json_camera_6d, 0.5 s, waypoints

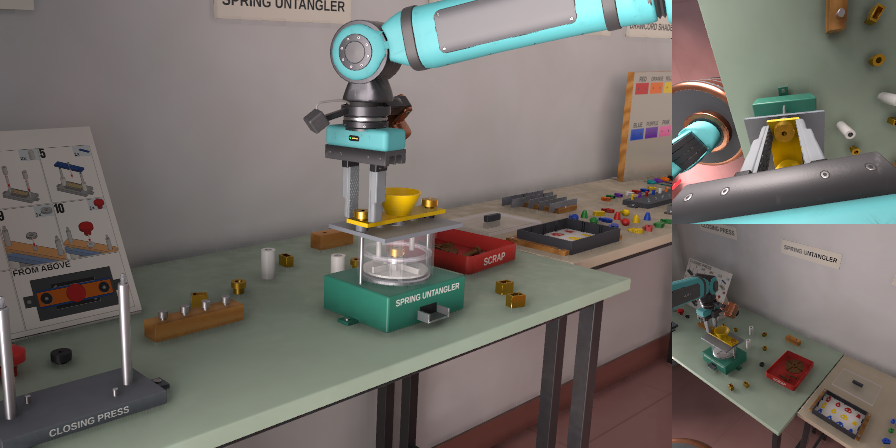R 39 -19 1109, -2 97 22, -75 -16 65, 34. Camera 396, 2 -97 -23
{"arm": {"position": [0.039, -0.019, 1.109], "rotation": [-0.666, 0.153, -0.730, -0.746, -0.161, 0.647], "gripper": 0.034}}

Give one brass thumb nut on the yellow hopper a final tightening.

{"arm": {"position": [0.014, -0.102, 1.083], "rotation": [-0.666, 0.152, -0.730, -0.746, -0.163, 0.646], "gripper": 0.034}}
